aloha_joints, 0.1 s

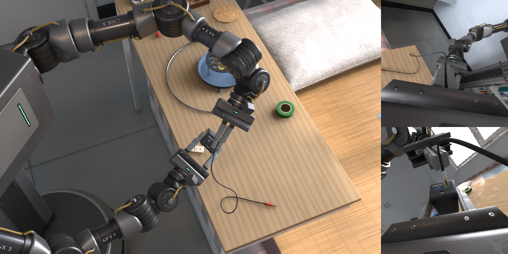R joints 46 -10 -67 62 -3 13 -114, 569 294 167, 30 94 18, 87 -20 -45, 55. L joints 100 41 -109 64 -58 66 -130, 602 261 225, -16 -82 -55, -95 -2 30, 3. Torso joints 705. Camera 834 -395 1381, -23 49 -84, 92 40 -2
[1.745, 0.711, -1.897, 1.115, -1.012, 1.153, -2.262, 0.03, 0.811, -0.175, -1.162, 1.084, -0.050, 0.227, -1.991, 0.50, 0.705]

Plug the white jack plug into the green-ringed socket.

[1.755, 0.697, -1.925, 1.101, -1.017, 1.176, -2.273, 0.00, 0.810, -0.175, -1.162, 1.085, -0.049, 0.228, -1.991, 0.41, 0.705]
